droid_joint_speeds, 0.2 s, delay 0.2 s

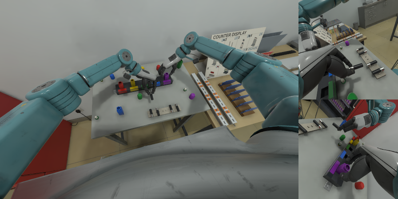R joints 71 40 -72 61 111 -70 -81, 550 -239 73, 3 3 -100, -1 100 3, 44, tips 15 17 124, 21 76 125, 4 76 125. L joints 74 0 -81 54 108 -67 -38, 434 -104 86, -42 -1 -91, -2 100 -1, 2, tips 15 -33 125, 16 -56 126, 7 -45 63. Torso joints 313. Base. Camera 130 -16 552, 48 -12 -87, -25 -97 0

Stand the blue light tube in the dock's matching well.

[0.05, 0.05, 0.00, 0.11, -0.01, -0.02, 0.10, 0.54, 0.000, 0.000, 0.000, 0.000, 0.000, 0.000, 0.000, 0.000, 0.000, 0.10, 0.36, 0.10, 0.45, -0.21, 0.08, -1.27, 1.00, 0.005, 0.001, 0.004, 0.000, 0.000, 0.000, 0.000, 0.000, 0.000, 0.000, 0.000, 0.000, 0.00]
